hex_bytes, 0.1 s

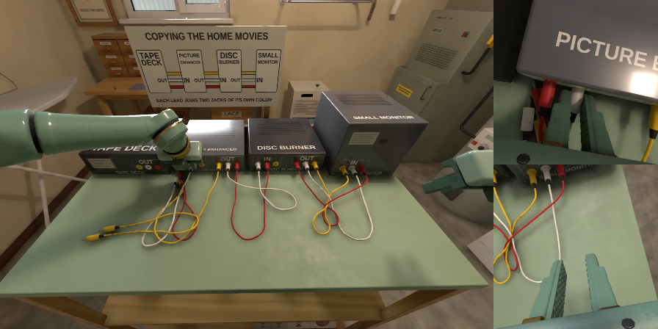R 378 278 249, 1 89 45, 100 -1 0, 22. L -182 406 454, -1 90 43, 100 0 2, 12. Base. Head 0 41. Camera 452, 0 66 75, 100 0 0

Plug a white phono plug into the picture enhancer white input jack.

800800800800800800CC07DC7FE7F0800800800FFF800800800800800
